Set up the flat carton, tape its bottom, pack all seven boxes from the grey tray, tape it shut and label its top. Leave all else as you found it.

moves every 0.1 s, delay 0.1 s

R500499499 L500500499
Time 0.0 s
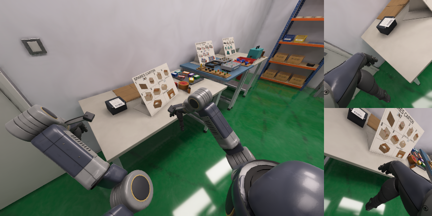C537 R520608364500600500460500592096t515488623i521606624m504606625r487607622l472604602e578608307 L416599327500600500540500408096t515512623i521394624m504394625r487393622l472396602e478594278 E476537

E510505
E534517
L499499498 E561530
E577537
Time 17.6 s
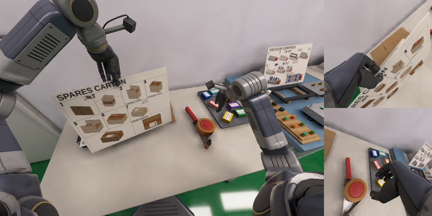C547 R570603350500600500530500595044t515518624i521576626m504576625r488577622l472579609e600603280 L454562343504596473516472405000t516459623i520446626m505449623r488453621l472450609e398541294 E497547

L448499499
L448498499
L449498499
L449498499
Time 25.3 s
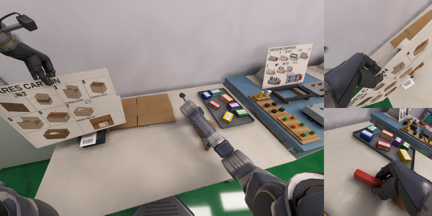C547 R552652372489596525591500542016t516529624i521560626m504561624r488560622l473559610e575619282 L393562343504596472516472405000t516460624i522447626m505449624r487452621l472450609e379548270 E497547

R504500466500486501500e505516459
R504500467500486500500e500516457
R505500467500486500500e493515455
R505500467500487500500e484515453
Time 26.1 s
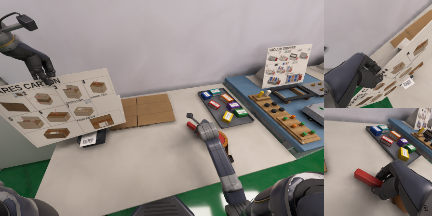C547 R554652345480596519567500574016t516530624i520561626m504561625r488559622l473558610e566632245 L393561344504596473516472405000t516460624i522447626m505449624r487452621l472450609e379548270 E497547

R516500483499486499500e436498488 L501498499
R522500484500483499500e466497497
R527500485500482500500t501533486m500494498r500498499e492499502
R527501484500482500500t499528489i500482493m500496498e508501504
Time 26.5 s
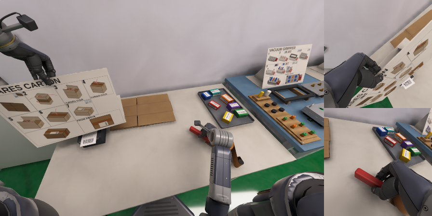C547 R560651338476596514552500586016t517530624i520561626m504560625r488559621l473558609e541633238 L393561344505596473516472405000t516460624i522447626m505449624r487452621l472450609e380548271 E497547

R529500484500482499500t499526491i501483494r500499500e517502504
R527500485500481500500t500529489i500482493
R529500484499481500500t500532487i500480492m501495498r500498499
R530500484499482500500t500534486m501494498r500497499
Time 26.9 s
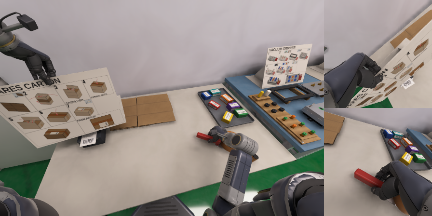C547 R571652332473596508527500596016t516529625i521561626m504560625r488559622l473558609e545633240 L393561344504596473516472405000t516460624i522447626m505449624r487452621l472450609e379548271 E497547

R531499485500482500500t500533486
R531499485500482500500
R531500485500483500500
R526500488500486500500
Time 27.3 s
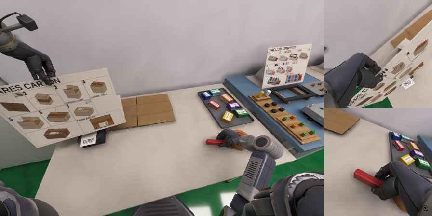C547 R583651325472596500500500600016t516529625i523560626m504560625r487560622l473558609e560633241 L393561344504596473516472405000t516460624i522447626m505449624r487452621l472450609e379548271 E497547

R515499493
R504499498500498500500t500532487i497481492m500495498
Rt498524491i497485494m500497498r501498499
hold
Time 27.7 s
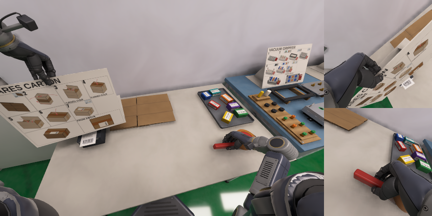C547 R590651322473596497487500599016t516529625i522560626m504560625r487560622l473559609e568632241 L393561344504596473516472405000t516460624i522447626m505449624r487452621l472450609e379548271 E497547

Rm500497499
hold
R500500499
hold
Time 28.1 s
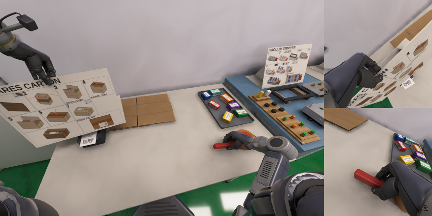C547 R590652322473596497487500599017t515529624i520561626m504561625r488560622l472559609e568632241 L393561344504596473516472405000t516460624i522447626m505449624r487452621l472450609e379548271 E497547

R500500499
hold
hold
Rt499515496i500490497m500498499r500499500
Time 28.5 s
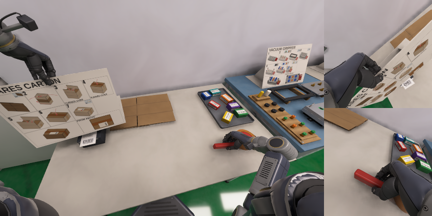C547 R590652322473596497487500599017t515529624i520561626m504561625r488560622l472559609e568632241 L393561344504596473516472405000t516460624i522447626m505449624r487452621l472450609e379548271 E497547

Rt500503500i500498500m500499500r500499500l500499500 Lt500475488i497522489
Rt500499500i500501500m500501500r500501500l500501500
Rt500498500i500503500m500503500r500503500l500503500
Rt500497500i500504500m500504500r500504500
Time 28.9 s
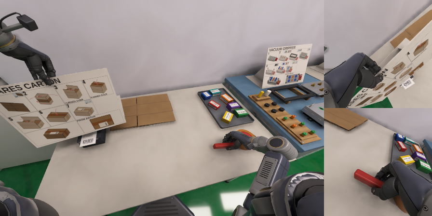C547 R590652322473596497487500599019t515527625i520562626m504561625r488560622l472559609e568632241 L393561344504596473516472405000t516460624i522447626m505449624r487452621l472450609e379548271 E497547

Rt500495499i500507499m500506500r500508500l500508500
Rt500488499i500514499m500513500r500513500l498517501
Ri500514500m500514500r500510500l500517500
Rr500511500l500513500
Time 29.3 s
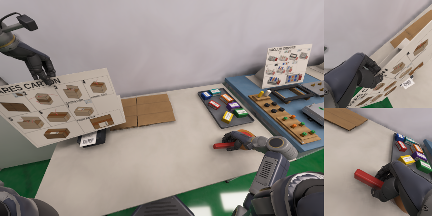C547 R590652322473596497487500599033t515521624i520570625m504569625r488569622l472568610e568632241 L393561344504596473516472405000t516460624i522447626m505449624r487452621l472450609e379548271 E497547

Rt500497500i501504500l501506499
hold
hold
R501496499
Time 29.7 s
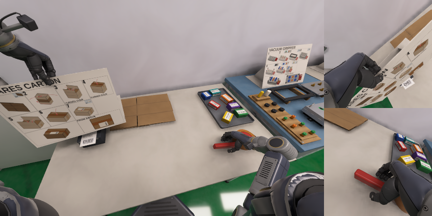C547 R590652322473596497487500599050t515514624i521579626m504579625r488580622l472581609e568632241 L393561344504596473516472405000t516460624i522447626m505449624r487452621l472450609e379548271 E497547

R501486499
R500472499
R500458499
R500458499
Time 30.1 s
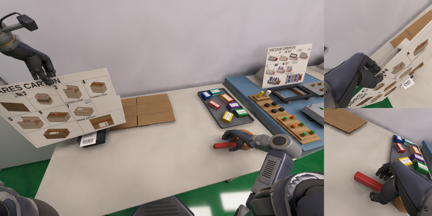C547 R590645322473596497487500599051t515514624i521580625m504579625r488580622l472582609e571631242 L393561344504596473516472405000t516460624i522447626m505449624r487452621l472450609e379548271 E497547

R500476499
R500493499
hold
hold
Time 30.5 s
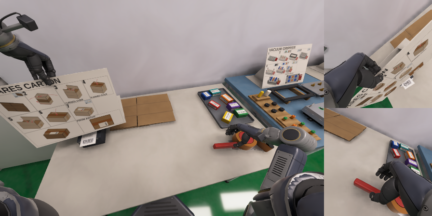C547 R590634322473596497487500599051t515514624i521580625m504579625r488580622l472582609e578629244 L393561344504596473516472405000t516460624i522447626m505449624r487452621l472450609e379548271 E497547

Rt502501501i500502500
Rt524514500i500512500m500509502r500503500
Rt547536489i502534494m500525503r499517500l498507499
Rt551557471i504549482m500556490r497537495l495515496
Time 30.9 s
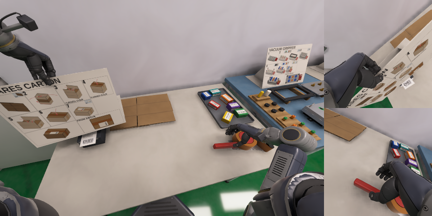C547 R590634322473596497487500599051t521516625i521583626m504581626r488581622l472582609e578629244 L393561344504596473516472405000t516460624i522447626m505449624r487452621l472450609e379548271 E497547

Rt526567457i505545476m500559478r496552482l490531485
Rt493558459i503526482m501543476r496544478l490533478
Rt483536474r498522486l493523483
Rt489515488i501507493m500507493r499509492
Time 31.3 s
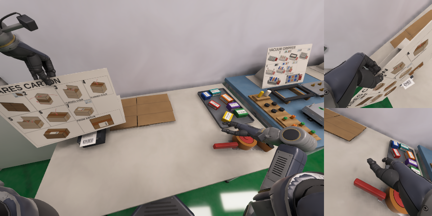C547 R590634322473596497487500599038t570589584i526637604m504646609r484634607l463612596e578629244 L393561344504596473516472405000t516460624i522447626m505449624r487452621l472450609e379548271 E497547

Rt495504497m500503497r499505495l499503496
R497499502501497500500t497501501
R488497510503490499500
R480495516505484498500
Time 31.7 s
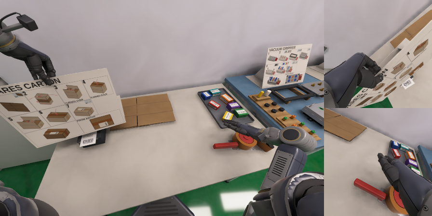C547 R589634322473596497485499599029t556604573i527644597m504653602r482644598l460622586e579629244 L393561344504596473516472405000t516460624i522447626m505449624r487452621l472450609e379548271 E497547

R477494518506483497500
R477494518506483498500t501500500 Li497523488m500506497
R477493518506482498500
R477494518506482498500e515491514
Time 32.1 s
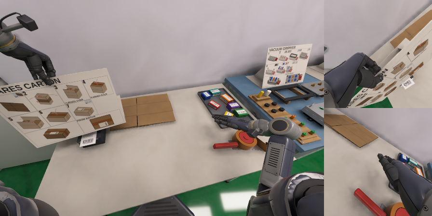C547 R580632330477597498461493592030t556604574i527644597m504653602r482645598l460622585e583627248 L393561344504596473516472405000t516460624i522447626m505449624r487452621l472450609e379548270 E497547

R477494518506482498500t499500500e514491515
R477494518507483498500e512491518
R477494517507483498500t498501500
R477494517506483498500
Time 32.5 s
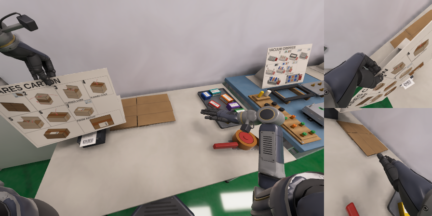C547 R570629339481598501437487577030t557603574i527644597m504653602r482645598l460622585e589622255 L393561344504596473516472405000t516460624i522447626m505449623r487452621l472450609e379548270 E497547

R477494518506483498500t499500500
R478494518506482498500t499500500
R478494518506482498500t500499500
R474497518506485499500t501500500
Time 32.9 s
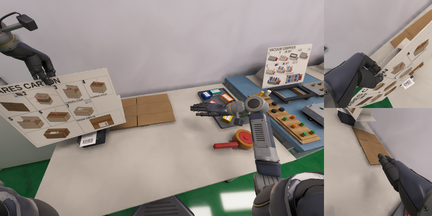C547 R560627347484599504419484556029t555604574i527644597m504653602r482645598l460622585e593617266 L393561344504596473516472405000t516460624i522447626m505449623r487452621l472450609e379548270 E497547

R465504517504491500500
R458511517
R454515517t499500500e487499517
R452516517501500500500t500499500
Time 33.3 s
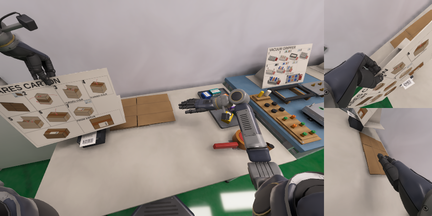C547 R545629355484598507411483542030t556604574i527644597m504653602r482645598l460622585e591615275 L393561343504596473516472405000t516460624i522447626m505449623r487452621l472450609e379548270 E497547

R452516517t499500500
R452517517
R453517517
R453516517
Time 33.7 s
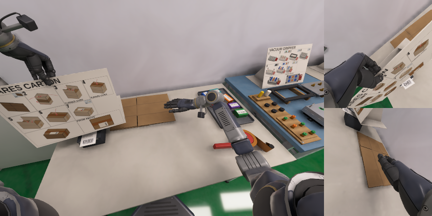C547 R524636363484599507411483542030t555604574i527644597m504653602r482645598l460622585e583614284 L393561343504596473516472405000t516460624i522447626m505449623r487452621l472450609e379548270 E497547

R452516517t501500500
R452516517e475490524
R453516517
R457517516
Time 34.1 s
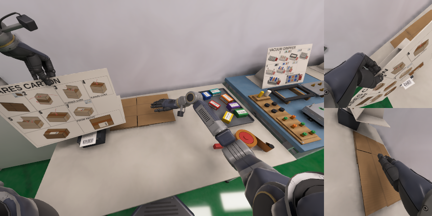C547 R502644371484599507411483542030t556604574i527644597m504653602r482645598l460622585e573611294 L393561343504596473516472405000t516460624i522447626m505449623r487452621l472450609e379548270 E497547

R464520513
R475524509
R489529504
R499530501
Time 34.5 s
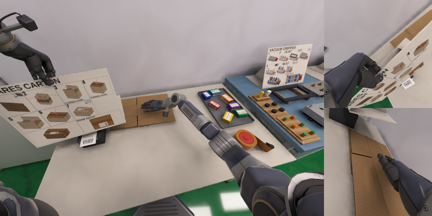C547 R486653377485599507411483542030t556604574i527644597m504653602r482645598l460622585e561608300 L393562343504596473516472405000t516460624i522447626m505449623r487452621l472450609e379548270 E497547

R502525499
R502516499
R501507498
hold
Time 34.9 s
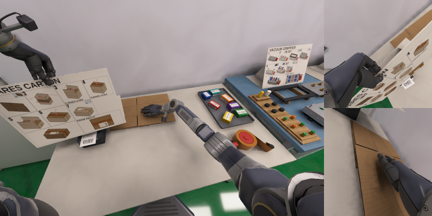C547 R486664378484598507411482542030t556604574i527644597m504654602r482645598l460622585e557609299 L393561343504596473516472405000t516460624i522447626m505449623r487452621l472450609e379548270 E497547

Rm500499501
hold
R501501499
R501502499m500498502
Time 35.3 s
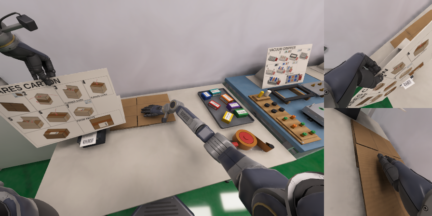C547 R486664378484598508411482542030t556604574i527644597m504655600r482645598l460622585e557610299 L393561343504596473516472405000t516460624i522447626m505449623r487452621l472450609e379548270 E497547

R501503499
R501503499i500498502m500497503
R502504497m500497504
R503504493i499498501
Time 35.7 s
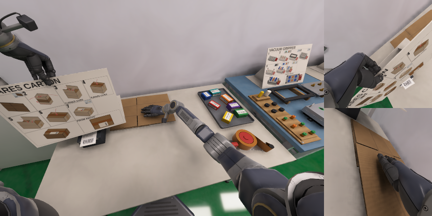C547 R486665378483598509411481542031t556604574i527644597m505655600r482645597l460622585e557610299 L393561343504596473516472405000t516460624i522447626m505449623r487452621l472450609e379548270 E497547

R505504488i500499500m500496505 Lt499475488i497524487r502504498
R506505482m500495506
R508505477i500499501r501499501
R510505470m501494507 Lr500502499
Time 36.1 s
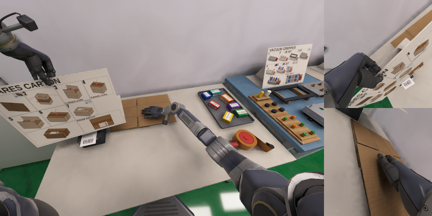C547 R487665374482598509412480542031t556604574i526644596m503656599r482646596l460622585e560613295 L393562343504596473516472405000t516460624i521447625m505449623r488452621l472450609e379548270 E497547

R512506465
R512506464i501498502r501498502
R511507463m502493508
R511507463m503492509
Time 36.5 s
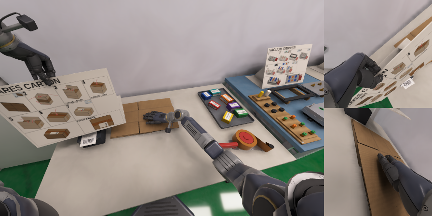C547 R491666362482598510412479543031t556604574i526644595m503656599r482646596l460622585e566621283 L393561343504596473516472405000t516460624i521447625m505449623r488452621l472450609e379548270 E497547

R512507463r502497503
R512507463i501496505m503491510
R511507462
R511507462i501498503m503490511r501497504
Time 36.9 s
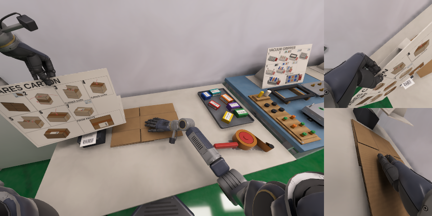C547 R495666348481598510412478543031t556604574i527644595m504656599r482646596l460622585e567629267 L393561344504596473516472405000t516460624i521447625m505449623r488452621l472450609e379548271 E497547

R511508463i501498503m503489511r501497504
R511508463i501497504
R510507462i501497504m503488512
R510507462
